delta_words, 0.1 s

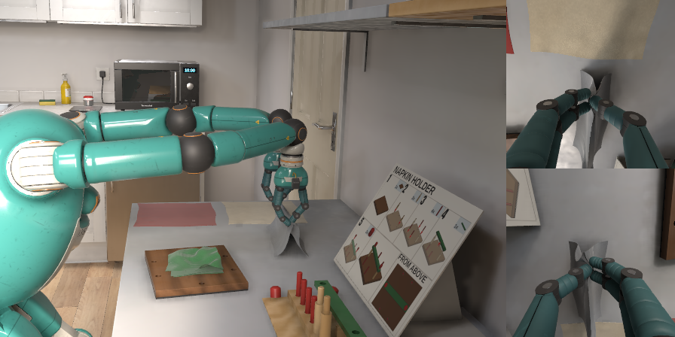R 110 463 1454, 0 100 0, -99 0 -14, 0, tips 0 -7 145, 12 6 147, -12 6 146. L 85 461 1645, 0 100 1, 99 0 15, 0, tips 0 7 145, 12 -8 146, -12 -6 147. Base. Camera 559, 1 22 98, 100 -3 0

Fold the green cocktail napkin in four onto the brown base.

R right 3 up 20 tipaway 0 open 1t500511494i500490495m500491496 L right 2 up 20 tipaway 0t500487494i500509496m500511495 B500500500
